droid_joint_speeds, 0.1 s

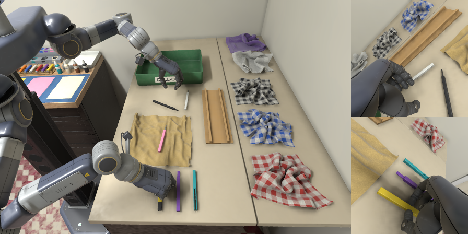R joints 74 68 -85 106 52 -68 28, 500 -307 -3, 0 0 -100, 100 4 0, 2, tips 18 34 106, 19 57 108, 7 45 63, -10 42 56, -22 42 51. L joints 46 88 -82 107 61 -76 55, 514 137 77, -1 0 -100, -99 14 1, 31, tips 15 -24 125, 21 -69 125, 4 -70 125, -12 -70 121, -28 -72 109. Torso joints 563. Base. Camera 602 -637 641, -7 71 -70, 100 4 -7

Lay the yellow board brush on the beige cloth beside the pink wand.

[-0.01, 0.04, 0.05, 0.02, 0.04, -0.04, 0.01, 1.00, 0.000, 0.010, 0.000, 0.000, 0.000, 0.000, 0.000, 0.000, 0.000, 0.000, 0.000, 0.000, 0.000, 0.000, 0.000, 0.00, 0.00, 0.00, 0.00, 0.00, 0.00, 0.00, 0.68, 0.000, 0.000, 0.000, 0.000, 0.000, 0.000, 0.000, 0.000, 0.000, 0.000, 0.000, 0.000, 0.000, 0.000, 0.000, 0.000, 0.000, 0.000, 0.00]
